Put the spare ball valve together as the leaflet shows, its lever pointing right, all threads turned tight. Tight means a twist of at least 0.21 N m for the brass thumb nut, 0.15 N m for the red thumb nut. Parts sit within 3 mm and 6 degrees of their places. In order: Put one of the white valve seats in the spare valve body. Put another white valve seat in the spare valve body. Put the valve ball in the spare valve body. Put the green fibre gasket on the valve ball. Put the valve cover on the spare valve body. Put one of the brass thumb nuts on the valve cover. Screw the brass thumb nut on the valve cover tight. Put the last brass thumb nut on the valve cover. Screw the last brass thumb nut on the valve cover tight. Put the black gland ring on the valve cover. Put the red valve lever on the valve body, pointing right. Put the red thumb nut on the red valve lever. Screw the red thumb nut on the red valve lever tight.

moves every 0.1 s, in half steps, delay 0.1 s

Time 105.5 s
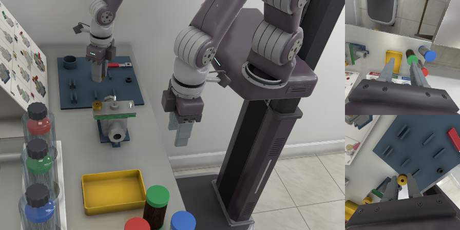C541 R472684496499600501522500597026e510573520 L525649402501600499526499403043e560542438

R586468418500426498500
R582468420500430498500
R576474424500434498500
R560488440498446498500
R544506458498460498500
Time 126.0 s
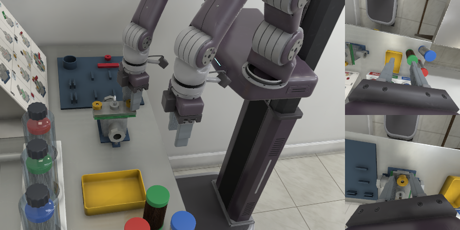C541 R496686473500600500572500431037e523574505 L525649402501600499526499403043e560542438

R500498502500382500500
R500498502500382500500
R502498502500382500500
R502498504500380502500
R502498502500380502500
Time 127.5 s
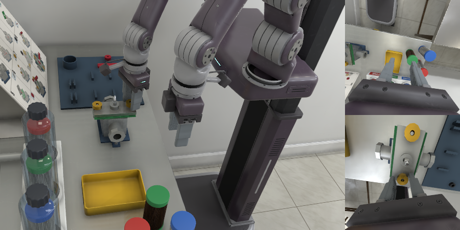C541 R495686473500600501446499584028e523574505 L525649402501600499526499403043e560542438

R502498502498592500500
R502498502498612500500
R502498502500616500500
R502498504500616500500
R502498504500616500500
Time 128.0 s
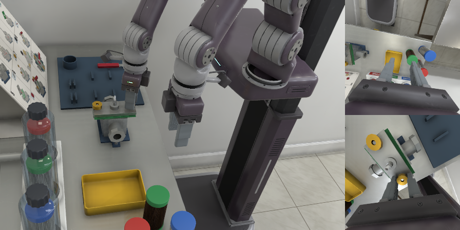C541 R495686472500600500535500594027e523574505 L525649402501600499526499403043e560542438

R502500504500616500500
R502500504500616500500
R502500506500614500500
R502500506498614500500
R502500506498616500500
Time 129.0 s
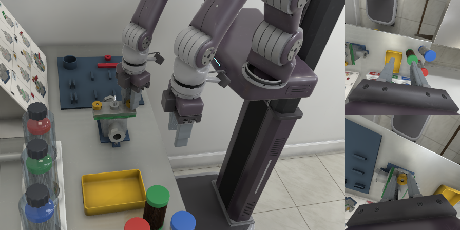C541 R495686472499600500558501419026e523574505 L525649402501600499526499403043e560542438

R506500506498616498500
R506500504498616498500
R506500504500616498500
R508500504500610500500
R506500502500586500500
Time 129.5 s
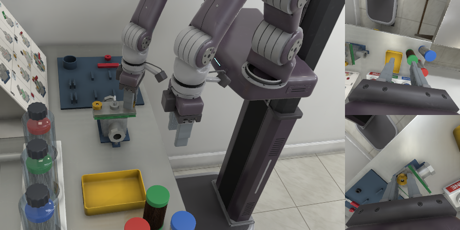C541 R495686473499600501457500410026e523574505 L525649402501600499526499403043e560542438

R506500502498562498500
R506500502498550498500
R506500502498546500500
R506500502500546500500
R506498502500546500500
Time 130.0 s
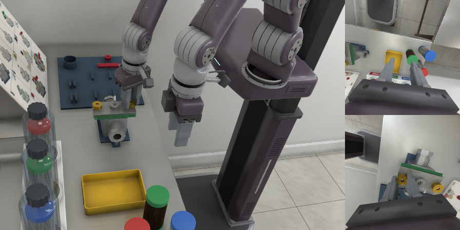C541 R495686473499600501416500445026e523574505 L525649402501600499526499403043e560542438

R506498502500546500500
R506498502498546500500
R506498500498546500500
R506498500500546500500
R504498500500546500500
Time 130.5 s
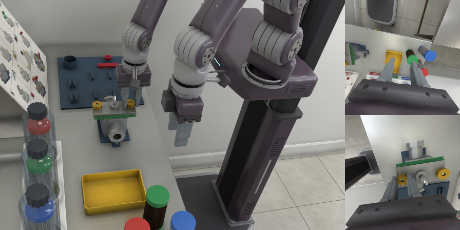C541 R495686473499600501402499482026e523574505 L525649402501600499526499403043e560542438

R504498500498544500500
R504498500498528500500
hold
hold
R504498500500518500500
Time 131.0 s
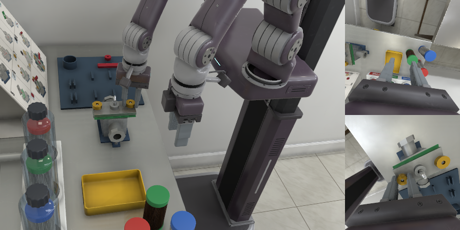C541 R495686473499600501400499504026e523574505 L525649402501600499526499403043e560542438

R504498500500532500500
R504498500498524500500
hold
hold
R502498502500500500500
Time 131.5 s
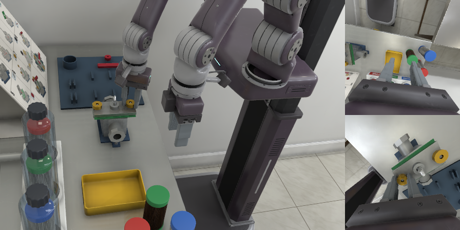C541 R495686473499600500402499518027e523574505 L525649402501600499526499403043e560542438

hold
hold
hold
hold
hold
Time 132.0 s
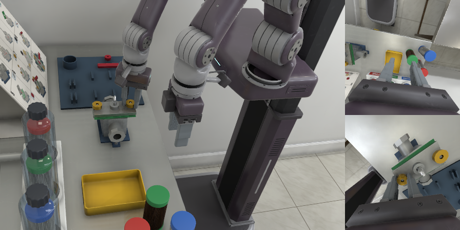C541 R495686473499600500402499518027e523574505 L525649402501600499526499403043e560542438

hold
hold
R502498502500500500513
hold
hold
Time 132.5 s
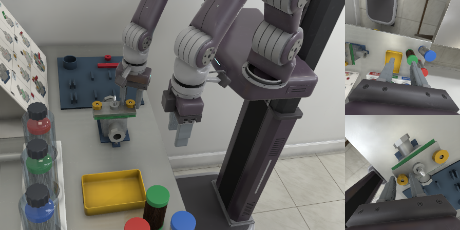C541 R495686473499600501402499517040e523574505 L525649402501600499526499403043e560542438

R502490502500502500500
R502476502
R502464512500494500500
R500456526500484500500
R498470550500468500500
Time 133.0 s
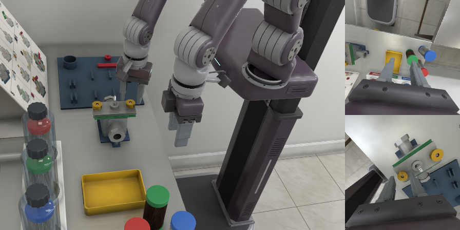C541 R495680475499600501401499513040e524569509 L525649402501600500526499403043e560542438

R496498574500450498500
R494522596500434498500
R492536612500422500500
R492540620500416500500
R494542624502414500500
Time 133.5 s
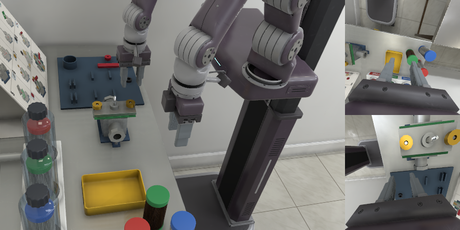C541 R493686503501600499416500445040e519567521 L525649402501600500526499403043e560542438

R494542624502414502500
R494540622500416502500
R496542608500426500500
R498548588502440500500
R498546556502460502500
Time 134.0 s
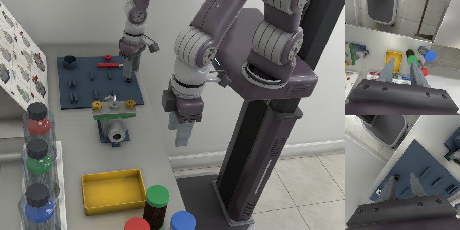C541 R492699531501600499468500405040e509573536 L525649402501600499526499403043e560542438

R500540528502482502500
R500526510502494500500
hold
hold
hold
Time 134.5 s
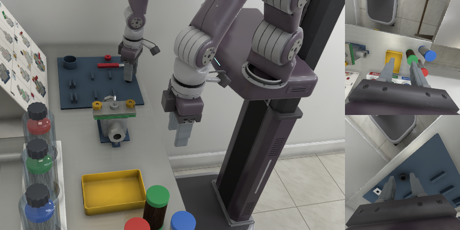C541 R492703533501600500473500404040e506578537 L525649402501600499526499403043e560542438

hold
R500504502
R498508500500500502500
R496514500
R496518502500500502500
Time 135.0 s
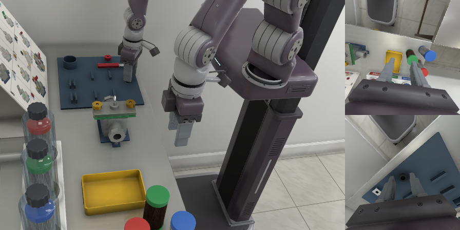C541 R491706532500600500473500404040e505580536 L525649402501600499526499403043e560542438

R498516502
R500510502
R502504502
hold
hold
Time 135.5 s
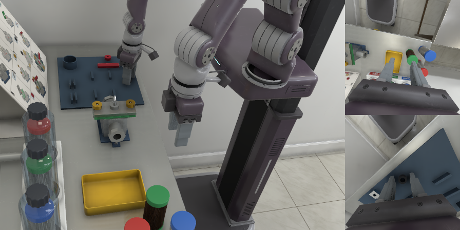C541 R491708533500600500473500404040e504582536 L525649402501600499526499403043e560542438

R500498500498500500461
hold
hold
hold
hold
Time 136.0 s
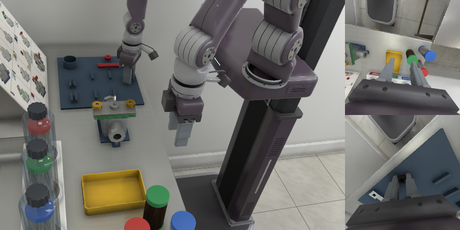C541 R490708532500600500473500404022e504582536 L525649402501600499526499403043e560542438

hold
R502488502
R502472498500502500500
R500452486500508500500
R498438468500516500500
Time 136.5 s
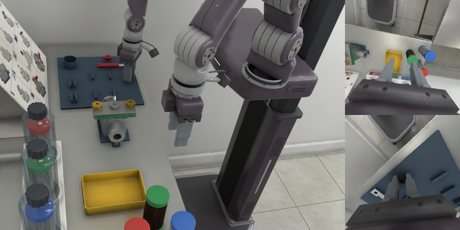C541 R490702531499600500470499405022e506577536 L525649402501600499526499403043e560542438

R496436440500528500500
R492442414500540500500
R490448400498548498500
R490450394498550498500
R490450394498550500500
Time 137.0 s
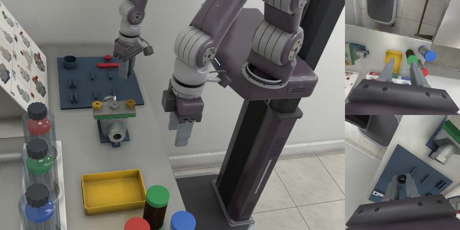C541 R488687509499600501438500422022e515568525 L525649402501600499526499403043e560542438

R490448394498550500500
R490448394498550500500
R490450396498550498500
R490454402496546498500
R492460412496542500500
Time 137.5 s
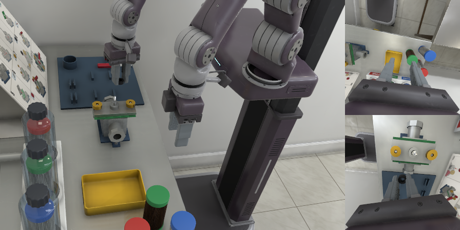C541 R485674481500600501410500457022e520567514 L525649402501600499526499403043e560542438

R494478432498534500500
R496500452498524500500
R498516474498514500500
R500522492
R502514500
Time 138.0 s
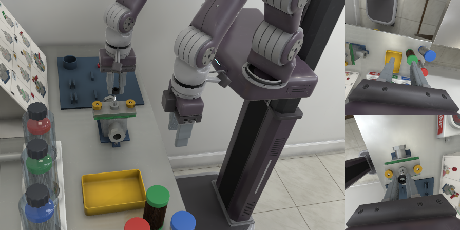C541 R483674469500600500403500475022e519572508 L525649402501600499526499403043e560542438

R502504502500500502500
hold
hold
hold
R500502502
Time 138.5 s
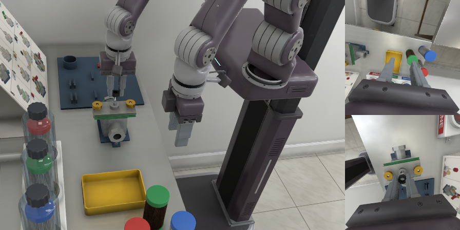C541 R483675469499600500403499475022e520572508 L525649402501600499526499403043e560542438

R500506500
R500508500498500498500
R500508502
R502510502500500500500
R502510504
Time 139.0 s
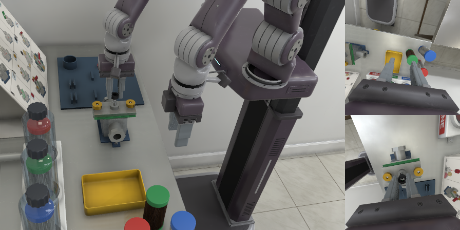C541 R483678469500600500403500475022e519574507 L525649402501600499526499403043e560542438

R502510504
R502508502
R502508502
R500508502
R500508502
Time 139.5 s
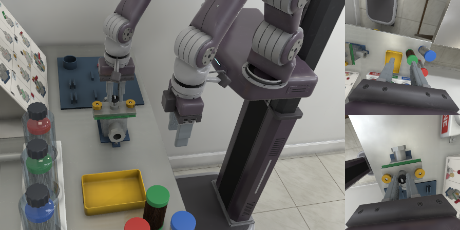C541 R483680469500600500403500475022e518576506 L525649402501600499526499403043e560542438

R502506502
R502504502
R502504502
R502508502
R502512502
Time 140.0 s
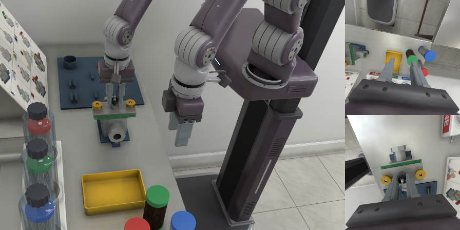C541 R483682469500600500403500475022e518577506 L525649402500600499526499403043e560542438

R500498502
hold
hold
hold
hold
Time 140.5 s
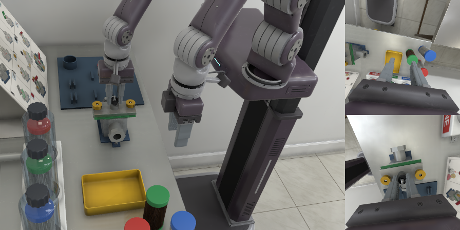C541 R483681469500600500403500475021e518577506 L525649402501600499526499403043e560542438

hold
R502500502
hold
R502500502
R504500500
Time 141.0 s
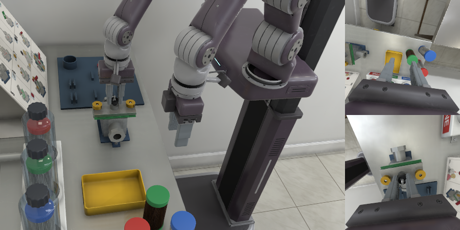C541 R483682469500600500403500475021e518577506 L525649402501600499526499403043e560542438

hold
hold
R502502502
R500504504
R500508504
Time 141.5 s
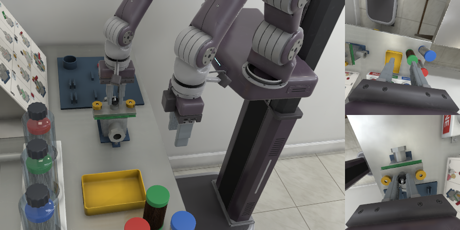C541 R483682469500600500403500475021e518577505 L525649402501600499526499403043e560542438

R502512502
R500498502
hold
hold
hold
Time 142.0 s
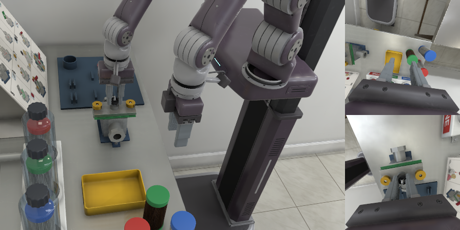C541 R483682469500600500403500475021e518577506 L525649402501600499526499403043e560542438

hold
hold
R502500502
hold
R502500500
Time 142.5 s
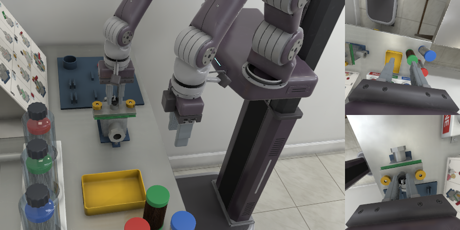C541 R483682469500600500403500475021e518577505 L525649402501600499526499403043e560542438

R502500500
R502500500
R504500498
R502502500
hold
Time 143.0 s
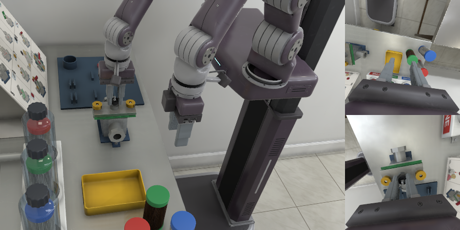C541 R483682468500600500403500475021e518577505 L525649402501600499526499403043e560542438

R502506502
R502510502
R502514502
R500498502
hold
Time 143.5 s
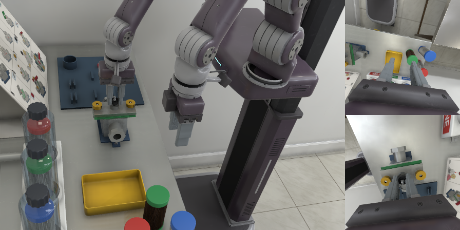C541 R483682468500600500403500475021e518577505 L525649402501600499526499403043e560542437

hold
hold
hold
R502498500
R502500500
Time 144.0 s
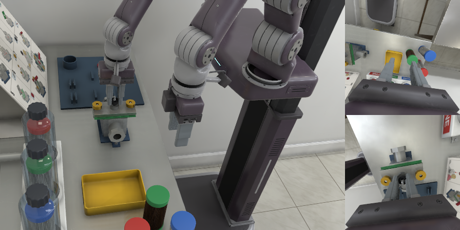C541 R483682468500600500403500475021e518577505 L525649402501600499526499403043e560542438

hold
R502500500498500502500
R502500498
hold
hold
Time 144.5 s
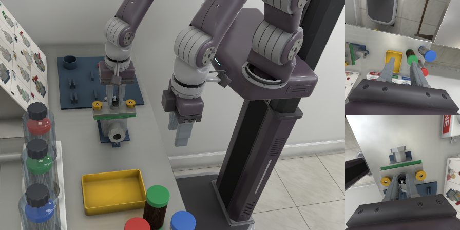C541 R483682468499600500403499475021e518577505 L525649402501600499526499403043e560542438

R502502500
R500504500
R500506500
R500506500
R502506500
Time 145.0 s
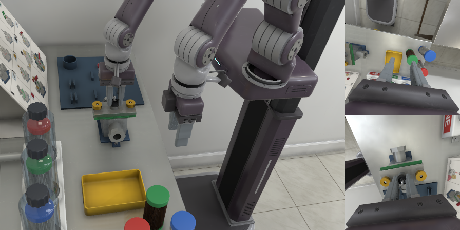C541 R483683469499600500403499475021e518578505 L525649402501600499526499403043e560542438

hold
R502502498
hold
hold
R502498502500500500500
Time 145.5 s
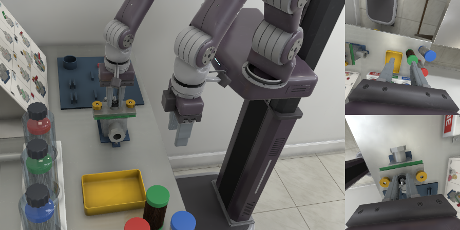C541 R483684469499600500403499475021e518578505 L525649402501600499526499403043e560542438

hold
hold
hold
hold
hold
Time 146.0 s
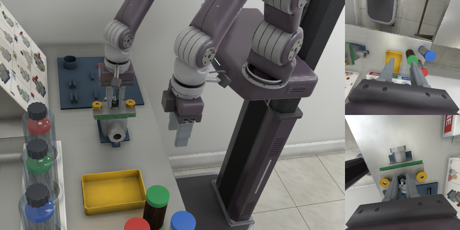C541 R483684469499600500403499475021e518578505 L525649402501600499526499403043e560542438

hold
hold
R502498502500500500513
hold
hold
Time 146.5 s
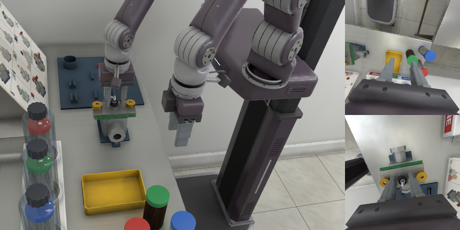C541 R483684468499600500403499475034e518578505 L525649402501600499526499403043e560542438

hold
hold
hold
R500498504
R500498504498500500500
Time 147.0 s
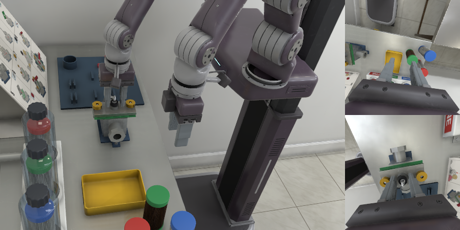C541 R483684469499600500403499475034e518578505 L525649402501600499526499403043e560542438

R502498504
hold
hold
R502496502
R500486500
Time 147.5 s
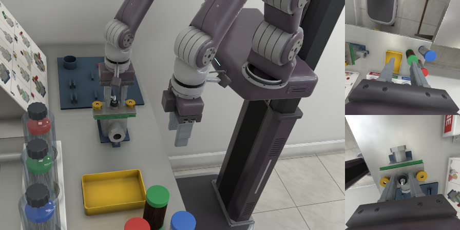C541 R483684469499600500403499475034e518578505 L525649402501600499526499403043e560542438

R500474500
R502454506500498500500
R502442516500492500500
R504456536500482500500
R504480558500472500500
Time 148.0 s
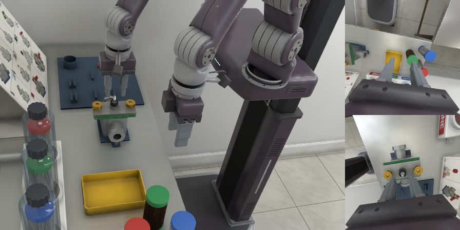C541 R484673474499600499406499466034e520570510 L525649402501600500526499403043e560542438

R504506582502458500500
R506524602502448500500
R508532612502442500500
R508532616502440500503
R508532618502440500500
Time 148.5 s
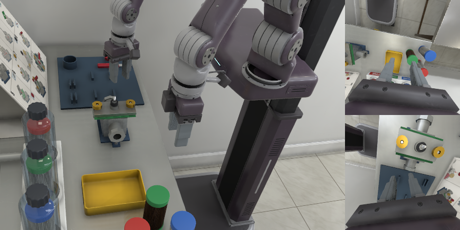C541 R485679498499600499430499429037e518565522 L525649402501600500526499403043e560542438

R508534618502440500500
R508534618502440500500
R508534618502440500500
R508534618502440500500
R508534618502440502500
